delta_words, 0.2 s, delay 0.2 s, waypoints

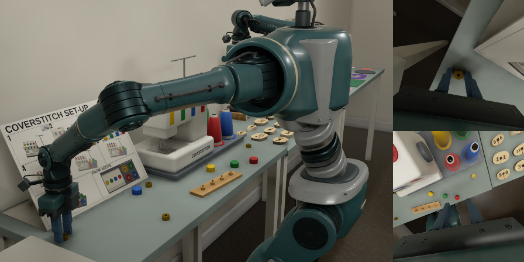R 158 301 1631, 0 100 1, 67 0 74, 38. L -337 583 1013, 1 100 1, 28 -1 96, 31. Base. Camera 599, 0 30 96, 100 0 0

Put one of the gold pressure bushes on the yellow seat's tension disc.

R up 1 L tipaway 0 close 7
